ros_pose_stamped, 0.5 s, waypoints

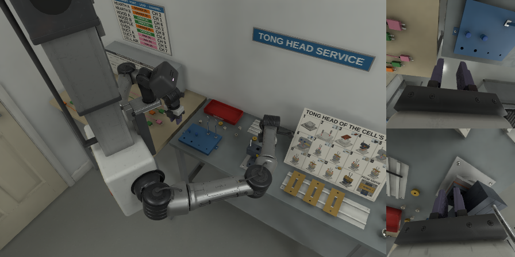R 646 -110 90, 0 0 -100, -41 -91 0, 16. L 333 263 142, 0 0 -100, 44 -90 0, 30. Base. Camera -13 -734 1215, 27 62 -74, 87 -48 -8
right_pose: {position: {x: 0.6462, y: -0.1100, z: 0.0899}, orientation: {x: 0.978, y: -0.210, z: -0.002, w: 0.000}}
right_gripper: {position: 0.0158}
left_pose: {position: {x: 0.3327, y: 0.2634, z: 0.1418}, orientation: {x: 0.974, y: 0.225, z: 0.000, w: 0.001}}
left_gripper: {position: 0.0299}
base: {forward: 0.0000, left: 0.0000, turn_left: 0.000}

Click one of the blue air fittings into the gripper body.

right_pose: {position: {x: 0.6570, y: -0.1420, z: 0.1527}, orientation: {x: 0.978, y: -0.210, z: 0.000, w: 0.000}}
right_gripper: {position: 0.0258}
left_pose: {position: {x: 0.3967, y: 0.2058, z: 0.0792}, orientation: {x: 0.974, y: 0.225, z: 0.001, w: 0.001}}
base: {forward: -0.0001, left: 0.0001, turn_left: 0.000}
